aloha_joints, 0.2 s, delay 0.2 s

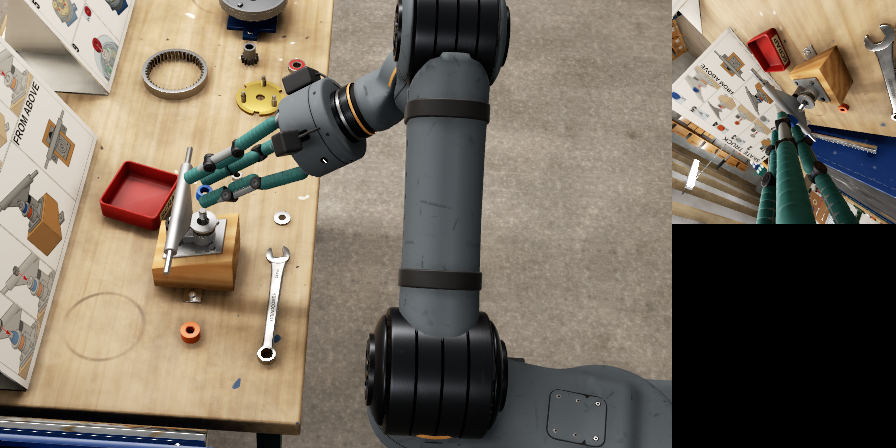R joints 10 79 46 105 48 72 -77, 460 -382 158, 82 6 -58, -57 -5 -82, 24. Torso joints 822. Camera 317 417 1076, -1 -63 -77, -100 -4 5
[0.183, 1.378, 0.797, 1.841, 0.841, 1.262, -1.347, 0.18, 0.822]

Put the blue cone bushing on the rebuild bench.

[0.351, 1.254, 0.852, 1.657, 0.713, 1.365, -1.261, 0.16, 0.822]
